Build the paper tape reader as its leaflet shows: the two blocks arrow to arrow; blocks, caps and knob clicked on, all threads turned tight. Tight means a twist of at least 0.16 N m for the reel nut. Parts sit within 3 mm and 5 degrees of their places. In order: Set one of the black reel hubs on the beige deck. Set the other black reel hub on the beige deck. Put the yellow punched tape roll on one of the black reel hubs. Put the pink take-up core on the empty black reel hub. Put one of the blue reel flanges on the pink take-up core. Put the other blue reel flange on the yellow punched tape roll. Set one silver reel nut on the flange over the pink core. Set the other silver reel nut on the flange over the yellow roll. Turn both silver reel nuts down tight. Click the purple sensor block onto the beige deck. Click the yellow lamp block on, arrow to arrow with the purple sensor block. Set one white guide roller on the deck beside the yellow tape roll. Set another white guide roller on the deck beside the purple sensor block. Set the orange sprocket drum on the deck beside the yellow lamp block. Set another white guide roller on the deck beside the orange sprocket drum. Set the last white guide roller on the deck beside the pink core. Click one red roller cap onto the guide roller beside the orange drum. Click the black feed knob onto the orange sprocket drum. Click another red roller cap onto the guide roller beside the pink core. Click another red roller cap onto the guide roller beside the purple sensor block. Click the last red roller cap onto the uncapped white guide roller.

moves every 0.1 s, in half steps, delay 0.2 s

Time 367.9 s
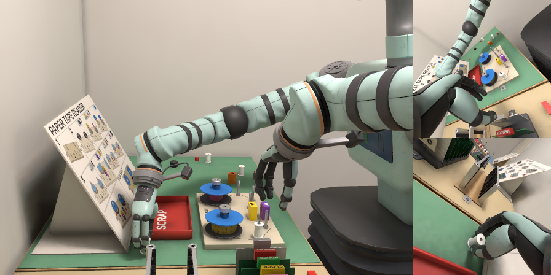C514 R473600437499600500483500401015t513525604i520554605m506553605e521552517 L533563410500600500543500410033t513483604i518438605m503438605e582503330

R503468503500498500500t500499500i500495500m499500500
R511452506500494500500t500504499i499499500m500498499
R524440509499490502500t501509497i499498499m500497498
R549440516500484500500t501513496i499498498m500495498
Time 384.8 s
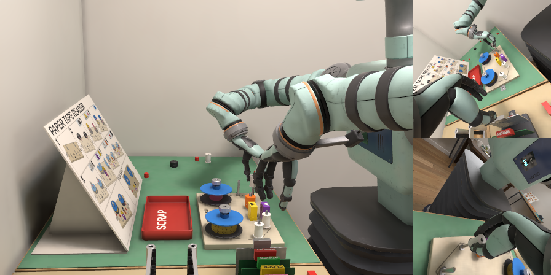C514 R534587500500600497578498437010t513527605i520550605m505551605e547541578 L533563411500600500543500410033t513483604i518438605m503438605e582503330

hold
hold
R502516501
R502536501t500507497i499497499m500496498
R502538501t500502499i500499499m500499499
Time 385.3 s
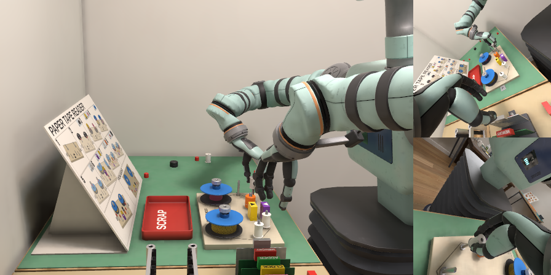C514 R534587500500600497578498437010t513527605i520550605m505551605e547542577 L533563410500600500543500410033t513483604i518438605m503438605e582503330

R502530501t500499500i500501500m500501500
R502516501t500499500i500501500m500501500
Rt500498500i500502500m500502500
Rt500497500i500503500m500502500
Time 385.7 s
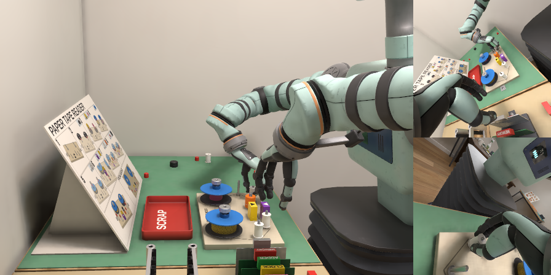C514 R534595500501600497578498437012t513526604i520551605m505552605e548547577 L533563410500600500543500410033t513483604i518438605m503438605e582503330

Rt500495500i500505500m500505500
Rt500496500
R502494501t500498500m500503500
R502474501t500497500i500504500m500504500
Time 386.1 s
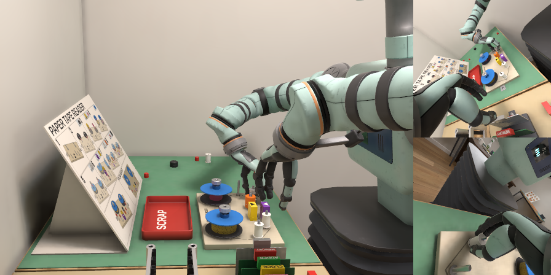C514 R534596500500600497578498437018t513523604i520554605m505554605e548547577 L533563410500600500543500410033t513483604i518438605m503438605e582503330

R499454504500504500500
R480446520500522500500m500502500
R459446536501544498500
R455462541501558498500
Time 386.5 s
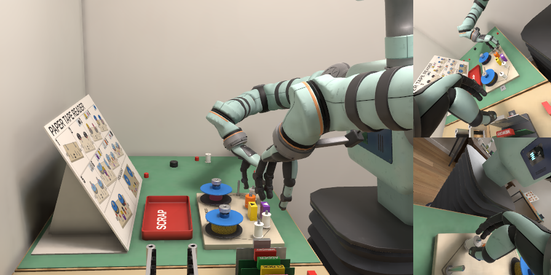C514 R534591500500600497577498436026t512520604i520558605m505559605e548544578 L533563410500600500543500410033t513483604i518438605m503438605e582503330

R457482540501562498500
R454490543501564498500
R448492547501566498500
R440494550502568501500
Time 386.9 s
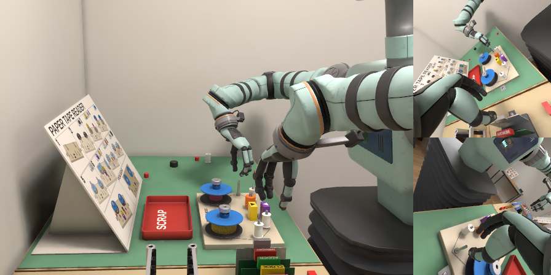C514 R524583508501600498545498411028t512519604i520559605m505560605e556534585 L533563411500600500543500410033t513483604i518438605m503438605e582503330

R436496555502566501500
R435498559502566501500
R437498560502566501500
R443498562500566500500
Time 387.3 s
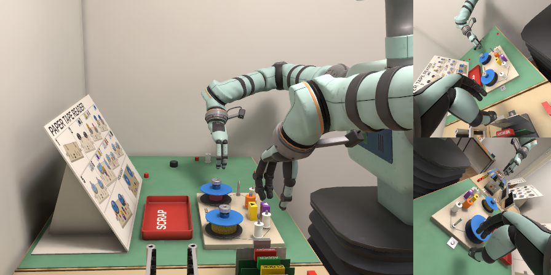C514 R511582520501600498495498400028t512519604i520559605m505560605e565526589 L533563411500600500543500410033t513483604i518438605m503438605e582503330

R450500565500566500500
R459502568503566499500
R468504569503566499500
R478506569502566501500
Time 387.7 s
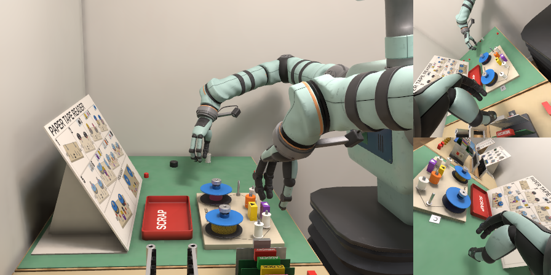C514 R498583534501600498447499415028t512519604i520559605m505560605e569520590 L533563411500600500543500410033t513483604i518438605m503438605e582503330

R488506572502566501500
R497506576503568499500
R505508577503568499500
R513510580502566501500
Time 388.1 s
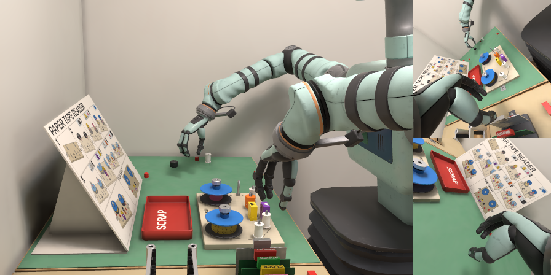C514 R492584550501600499412500452028t512519604i520559605m505560605e574513590 L533563411500600500543500410033t513483604i518438605m503438605e582503330

R523512581502566501500
R530514584503566499500
R534514585503568499500
R537514584503568499500
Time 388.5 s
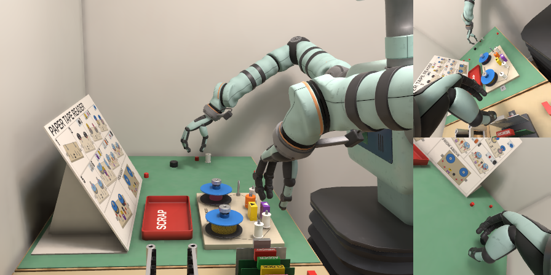C514 R495587568501600499400501501028t512519604i520559605m505560605e578505590 L533563411500600500543500410033t513483604i518438605m503438605e582503330

R535512582503564499500
R528510566503552499500
R521506546504538500500
R512502524502520501500
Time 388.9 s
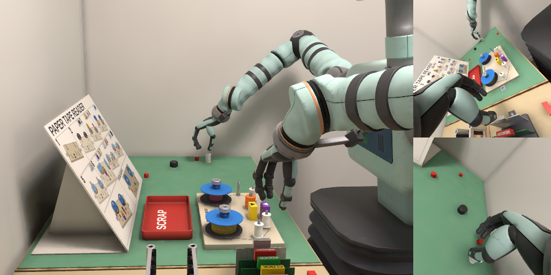C514 R502590587501600499413501549028t512519604i520559605m505560605e580501588 L533563411500600500543500410033t513483604i518438605m503438605e582503330

R506500507
hold
hold
R505516498503500499500
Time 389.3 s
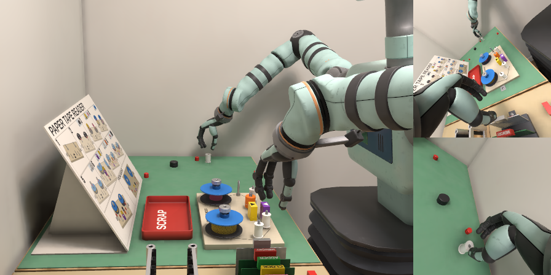C514 R504591593500600499423501564028t512519604i520559605m505560605e580501588 L533563411500600500543500410033t513483604i518438605m503438605e582503330

R507534498
R507538498
R504532500t500503500i500498500m500497500
R503518499t500505500i500496500m500495500
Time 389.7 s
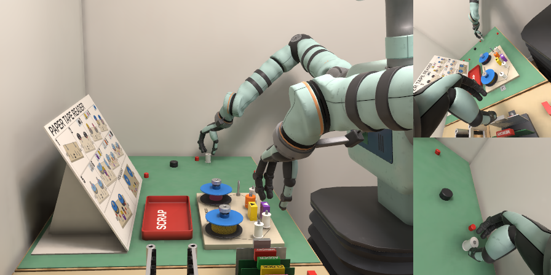C514 R505596593501600500423500564028t512519604i520559605m505560605e579504589 L533563411500600500543500410033t513483604i518438605m503438605e582503330

Rt500505500m500495500
Rt500505500i500496500m500495500
R501496498t500504500i500496500m500495500
Rt500504500i500496500m500495500
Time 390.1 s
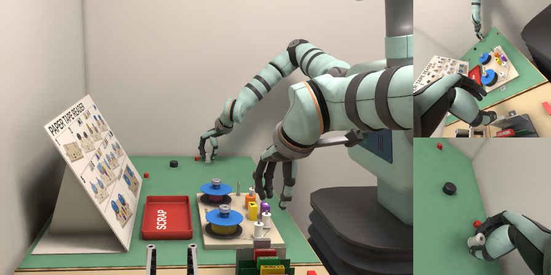C514 R505600593501600500423500564020t513523604i520556605m505555605e579508590 L533563411500600500543500410033t513483604i518438605m503438605e582503330

R503494499t500504500i500496500m500494500
R503482499t500502500i500496500m500494499
R501468496502498501500t500499500i500498500m500500499
R500454483500486500500t500505499i499499500m500498499
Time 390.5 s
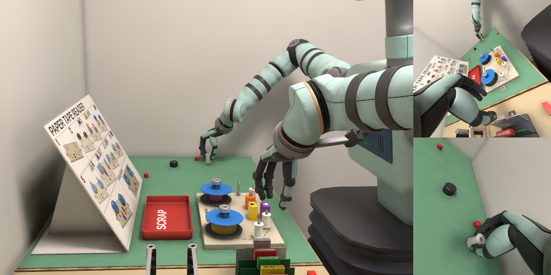C514 R505600593501600500423500564012t513526605i520552605m505550606e579508590 L533563411500600500543500410033t513483604i518438605m503438605e582503330

R498448465500470500500t501510497i499498499m500497498
R494454447500456500500t501514496i499497499m500495498
R492464435500444500500t501512496i499496498
R491470422499438502500i499494498m500494498
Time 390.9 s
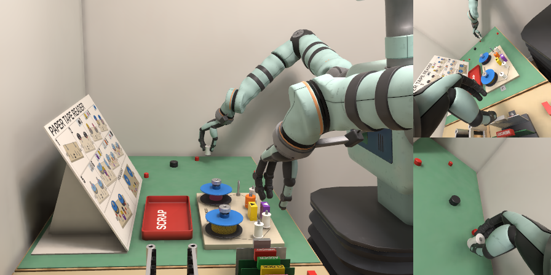C514 R504590587501600501414500551011t513527605i520552605m505550605e580500588 L533563411500600500543500410033t513483604i518438605m503438605e582503330

R490474408497436501500
R492478403498438499500
R499482399500438500500
R508484398498438499500
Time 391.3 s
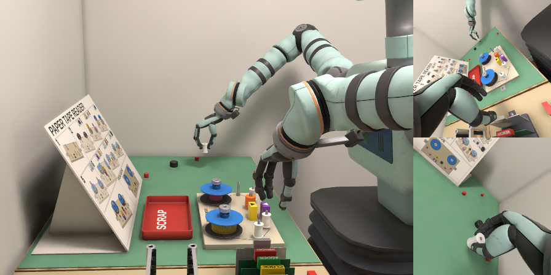C514 R502584569500600501400500506010t513528604i520552605m506549606e581496587 L533563411500600500543500410033t513483604i518438605m503438605e582503330

R519486398498436499500
R529488400498436499500
R539492403498436499500
R548494407497436501500
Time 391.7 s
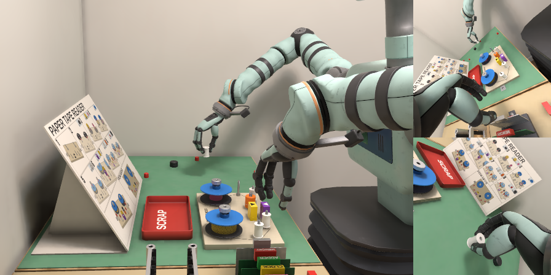C514 R503582547500600501408500460010t513528604i520552605m506549606e580499588 L533563411500600500543500410033t513483604i518438605m503438605e582503330

R553496409498436499500
R557498417498436499500
R555500422498436499500
R552502430498438499500
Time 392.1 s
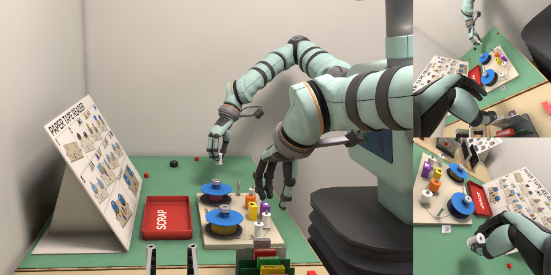C514 R513581527499600501438500422010t513528604i520552605m506549606e577505590 L533563411500600500543500410033t513483604i518438605m503438605e582503330

R545504438498442499500
R536508449500460500500e465554497
R529512462501480498500e472536494
R517506478499492497500e484522496
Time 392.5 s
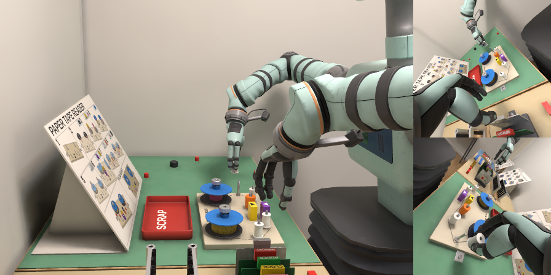C514 R523582512498600500477500403010t513528604i520552605m506549606e572519591 L533563411500600500543500410033t513483604i518438605m503438605e582503330

R507500494e497512501
hold
R502498501500500500500
hold
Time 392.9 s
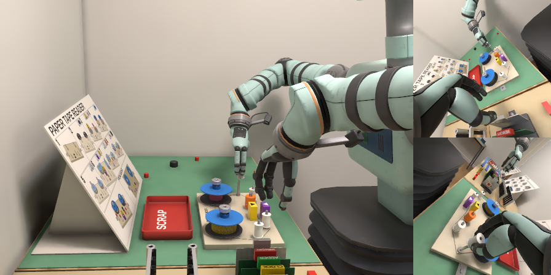C514 R526584508500600500483500401010t513528604i520552605m506549606e568524590 L533563410500600500543500410033t513483604i518438605m503438605e582503330

hold
R499504504497500501500
R495510507495500502500
R499512504495500502500
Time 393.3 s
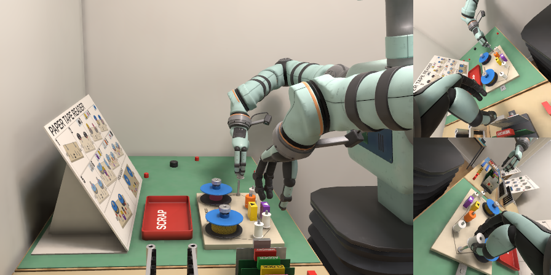C514 R526584508499600500483499401010t513528604i520552605m506549606e568524590 L533563411500600500543500410033t513483604i518438605m503438605e582503330

R502510501
R502506501
hold
hold
